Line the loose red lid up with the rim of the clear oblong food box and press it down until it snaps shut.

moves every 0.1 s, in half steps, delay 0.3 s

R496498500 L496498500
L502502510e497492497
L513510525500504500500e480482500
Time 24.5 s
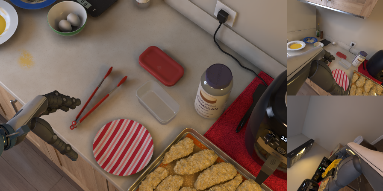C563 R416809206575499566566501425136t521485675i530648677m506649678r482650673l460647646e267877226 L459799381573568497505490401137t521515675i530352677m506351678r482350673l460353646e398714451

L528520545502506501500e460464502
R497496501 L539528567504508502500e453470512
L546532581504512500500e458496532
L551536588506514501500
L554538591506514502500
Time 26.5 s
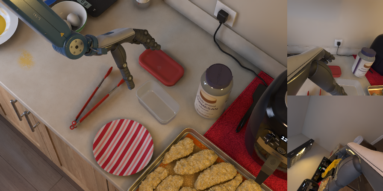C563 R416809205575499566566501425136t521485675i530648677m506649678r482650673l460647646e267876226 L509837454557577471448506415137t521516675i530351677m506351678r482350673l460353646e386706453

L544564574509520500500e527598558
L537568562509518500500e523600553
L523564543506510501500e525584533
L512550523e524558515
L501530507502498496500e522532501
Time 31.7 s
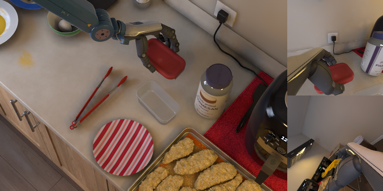C563 R416809206575499566566501425136t521485675i530648677m506649678r482650673l460647646e267876226 L526860475547581465428512432091t521490677i530379678m506376678r482378673l461373655e399735467

L479462408499512487500t499490500i500497500m501509499r500501500
L477484401498512484500t498493500i500496500m501508499l499498499
L478500399498512484500t498494500i500496499e509512500
L480520404497510486500t499493500i500498500l499497499e517530505
L482532416498510488500t499488499i500501500m500509499e531536498
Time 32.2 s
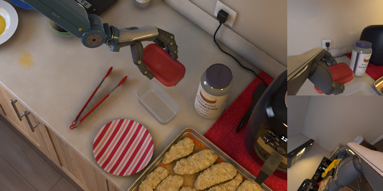C563 R416809205575499566566501425136t521485675i530648677m506649678r482650673l460647646e267876226 L523848458551578463425519437088t522488677i530382679m505375678r482378673l462374655e396725463

L486536442500508491500t499484499i500503500m500510499r500501500e538532488
L491532466498504495500t499483499i500504500r500502500e532530492
L494520484t499486500i500502500m501509499l500498499
Lt499490500i500499500m501508499r500501500
Lt499492500i500496500
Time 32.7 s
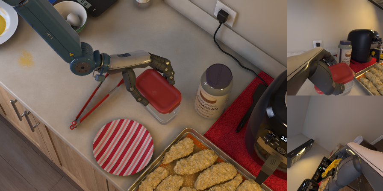C563 R416809206575499566566501425136t521485675i530648677m506649678r482650673l460647646e267876226 L519852436557572460423529443090t522489677i530380678m505376678r482378673l461374655e401728460

Lt498493500i500496500m500507500l499496499
Lt498493500
Lt498490500i500501500m501509499
Lt500486500i500503500l500499500
L496496498t500484499i500504500m501510499
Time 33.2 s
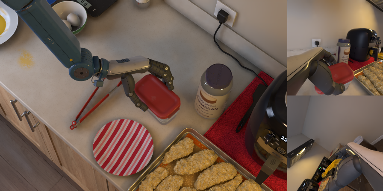C563 R416809206575499566566501425136t521485675i530648677m506649678r482650673l460647646e267876226 L519855434557571458423529443091t522489677i530379678m506376678r482378673l461375656e402730460

L496496498t500485499l500501500
Lt500487499i500501500m500509499l500502501
Lt499491500i500498500m500508499
Lt499493500i500497500r500501500
L498500499502500501500t498496500i500496500m501507499
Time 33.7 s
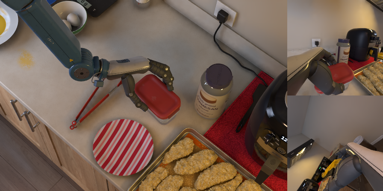C563 R416809206575499566566501425136t521485675i530648677m506649678r482650673l460647646e267876226 L519855434557571458423528443088t522488677i530382678m506375678r482378673l461372655e402730460

L498506499503500503500i500497500l500499500
L498510499502500505500t499492500i500499500m500508499
L496514500t500487500i500502500m500509499
L496516500t501484500i500504500m500510499l500498499
L496514500i500504500r500501500
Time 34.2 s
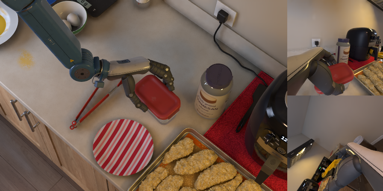C563 R416809206575499566566501425136t521485675i530648677m506649678r482650673l460647646e267876226 L519856434556572459423528443092t521490677i530378678m506376678r482378673l460373655e403730459

L500506500t500486499i500502500m501509499
L503500499t498488499i500499500
L506498501t497490500i500498500m501508499
L509498500499500502500t497493500i500497500e514506488
L509500500498500504500t497494500i500497500m500507499e515496480
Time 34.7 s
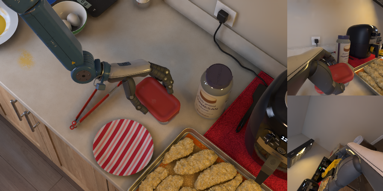C563 R416809206575499566566501425136t521485675i530648677m506649678r482650673l460647646e267876226 L519860434555573459422527443088t523488677i530382678m506376678r482378673l462375655e405733460

L505500498499500508500t498492500m500508499e517494477
L504502500498500510500t498488500i500501500e512494481
L504504500497500512500t498485499i500503500m500509499r500501500
L504506500498500510500t498484499i500504500r500502500
L504510500498500510500
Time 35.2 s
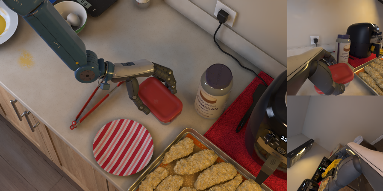C563 R416809206575499566566501425136t521485675i530648677m506649678r482650673l460647646e267876226 L521860434553574459422524443092t522490677i530378678m506377678r482379673l462375656e407731456

L503512499499500508500t497487500i500499500m500508500
L500516500t495490500i500498500m500507500
L500518500499500502500t494493500i500497500r500501500
L500516500499500502500t495494500m500506500
L498514499t497493500
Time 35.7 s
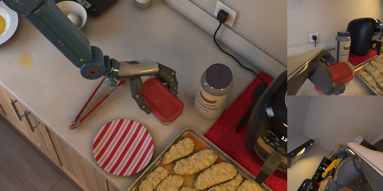C563 R416809206575499566566501425136t521485675i530648677m506649678r482650673l460647646e267876226 L523861434546578458420516443089t524489676i530381678m506376678r482379673l461375656e408730454

Lt498492500
Lt498491500i499499500m500506500
L496508498t497491500
L496498500499500502500
L496486500500500500500
L494474499502500496500
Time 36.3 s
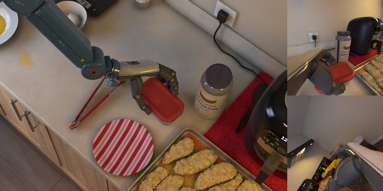C563 R416809206575499566566501425136t521485675i530648677m506649678r482650673l460647646e267876226 L523861434546578458420516443090t525490677i530380678m506376678r482380673l462375656e408730454

L492468499501500492500
L487470499502500486500t498490500m500507499
L487480499503500482500t498489500
L491488500503500484500
L494494499500502489500
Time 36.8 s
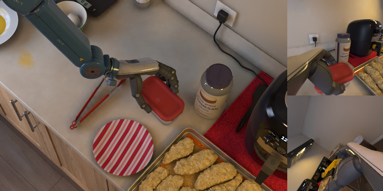C563 R416809206575499566566501425136t521485675i530648677m506649678r482650673l460647646e267876226 L523858434548577459420519443091t523490677i530379678m506376678r482380673l461376656e407727453

hold
L496496500499500497500t499489500
hold
hold
L497506501498502499500
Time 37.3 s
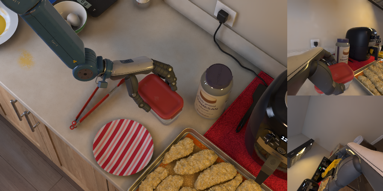C563 R416809206575499566566501425136t521485675i530648677m506649678r482650673l460647646e267876226 L521855434556572460422529444091t523490677i530379678m506377678r482380673l461376656e406728455

L499514502497504497500
L499518502
L497514501
L496512498
L496506498
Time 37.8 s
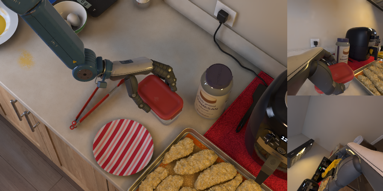C563 R416809205575499566566501425136t521485675i530648677m506649678r482650673l460647646e267876226 L521857434557571458422529444091t524489677i530379678m505376678r482380673l461376656e406731457

L500502500
L504498500
L507498499
L507498499501500503500
L506500501499500506500
